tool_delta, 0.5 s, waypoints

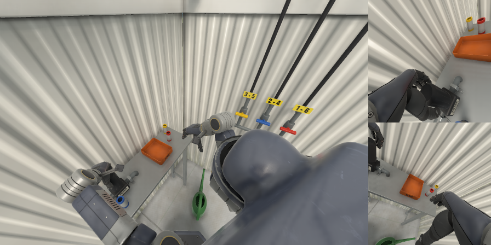R 40 494 386, 0 100 0, -70 0 71, 96, tips 15 -12 123, 21 106 124, 4 106 125, -13 107 122, -28 104 102. L -341 573 244, 0 100 0, 46 0 -89, 62, tips 15 -8 124, 21 -85 125, 4 -85 126, -13 -86 121, -28 -87 109. Base. Camera 722, 0 68 74, 100 0 0

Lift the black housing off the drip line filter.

R500501500500500500500 L500500501500500630499t500500500i500500500m500500500r500500501l500500500
